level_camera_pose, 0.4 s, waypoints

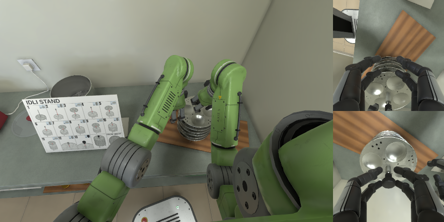R 156 554 414, -9 95 28, -95 0 -30, 24, tips 18 -20 147, 18 20 146, -18 21 147, -18 -22 147. L 30 582 386, -3 100 -1, -33 0 94, 33, tips 18 25 147, 18 -25 147, -18 -25 147, -18 24 146. Base. Camera 808, 0 82 57, 100 0 0
R539638353491595528405500470024t500500500i500500500m500500500r500500500 L507645346497600499467500594033t500500500i500500500m500500500r500500500 B500500500

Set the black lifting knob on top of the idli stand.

R539641354491595529405500470024m500481493r500519493
